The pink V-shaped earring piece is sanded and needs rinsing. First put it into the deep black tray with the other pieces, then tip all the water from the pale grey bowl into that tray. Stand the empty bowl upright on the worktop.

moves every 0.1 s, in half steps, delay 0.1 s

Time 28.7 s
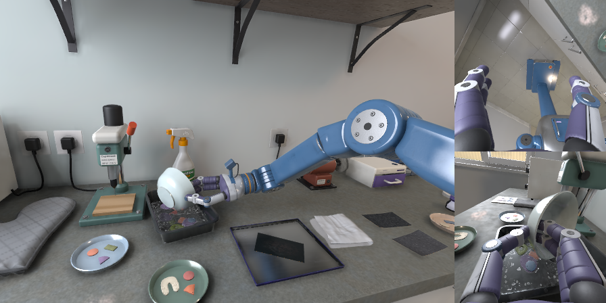C516 R481576388404509475474489596000t500493644i512510646m488507644e577521347 L442522250500600500557500582126t500575645i512426647m488426647e513467200

R513488506470508513500
R513488506475504513500
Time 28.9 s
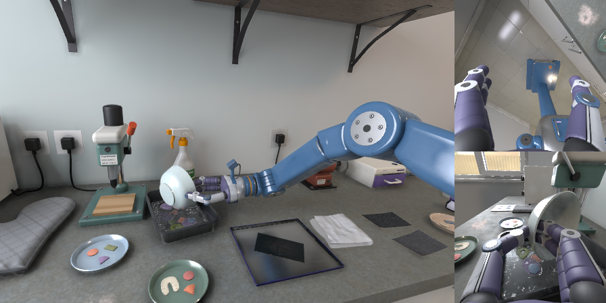C516 R481576389403502477477498597000t500493644i512510646m488507644e576522347 L443522250500600500557500582126t500575645i512426647m488426647e513467200

R513492504482502511500
hold
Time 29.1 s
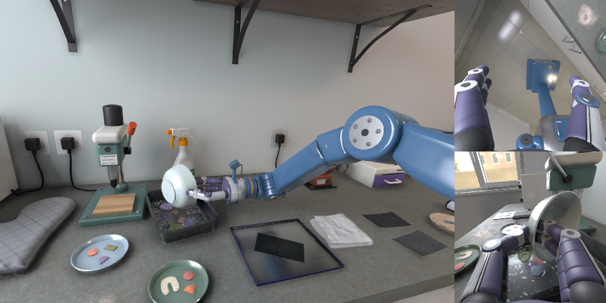C516 R482575389402497478478505597000t500493644i512510646m488507644e576523347 L443522250500600500557500582126t500575645i512426647m488426647e513467200

R507494498497502501500
hold
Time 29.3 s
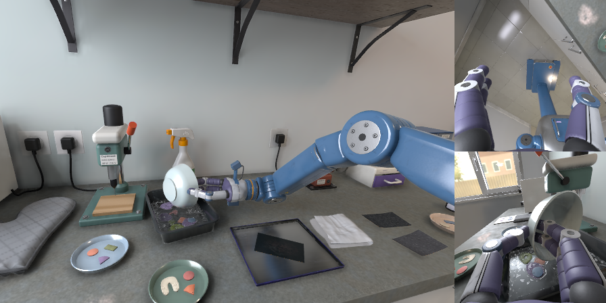C516 R482575390403494478478508597000t500493644i512510646m488507644e576525348 L442522250500600500557500582126t500575645i512426647m488426647e513467200

hold
hold
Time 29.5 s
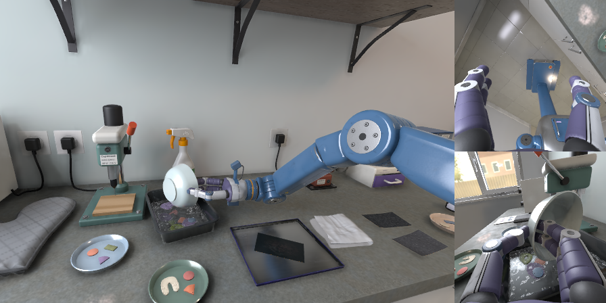C516 R482574390403494479478508597000t500493644i512510646m488507644e576524347 L443522250500600500557500582126t500575645i512426647m488426647e513467200

hold
R507498498513496494500
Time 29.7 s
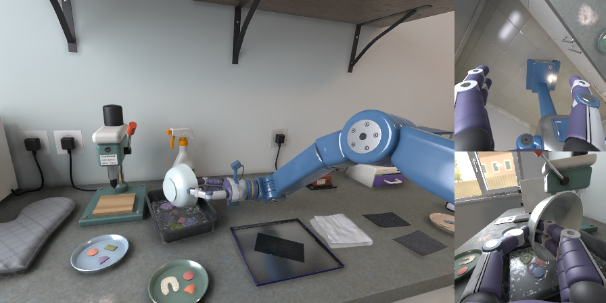C516 R482574390403494479478508597000t500493644i512510646m488507644e576524347 L443522250500600500557500582126t500575645i512426647m488426647e513467200

R509498497525492487500
R512496495537488483500
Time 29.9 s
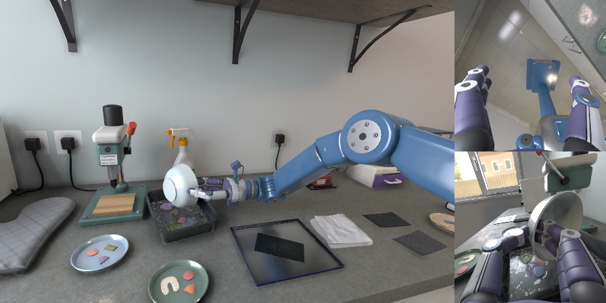C516 R482575390403497476476504597000t500493644i512510646m488507644e577524348 L442522250500600500557500582126t500575645i512426647m488426647e513467200

R514494496546484481500
R514492496550484481500t500529480m500484493
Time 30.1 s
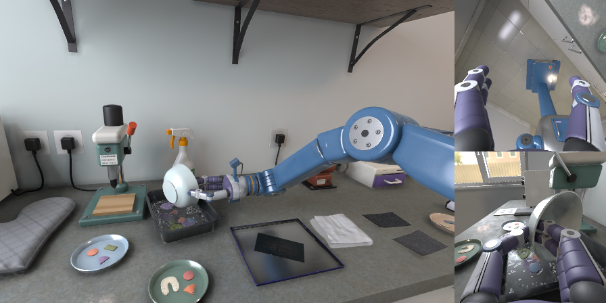C516 R483575389404507472471492596000t500493644i512510646m488507644e577522347 L442522250500600500557500582126t500575645i512426647m488426647e513467200

R513488498552484481500
R516486501552484481500
